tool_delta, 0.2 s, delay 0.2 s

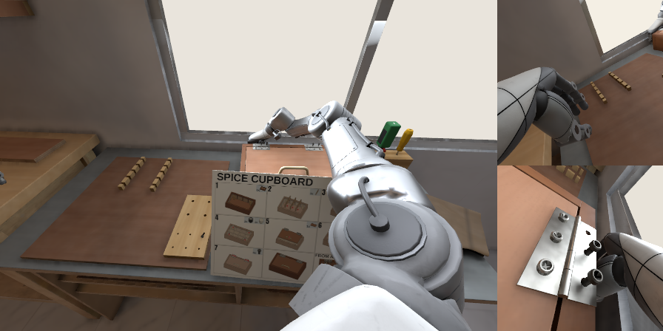R 38 579 784, 0 100 -2, -97 0 25, 0, tips 18 42 123, 19 60 124, 7 48 70, -11 46 62. L -610 330 321, 22 96 20, -11 22 -97, 24, tips 15 -30 134, 26 -70 135, 6 -70 136, -11 -44 71. Base. Head -41 39. Camera 591, 0 63 77, 100 0 0

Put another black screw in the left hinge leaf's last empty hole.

R500500481t501507498i501494498m500500500r500500500 L500500500500500500499t500500500r500500500 B500500500 E501500
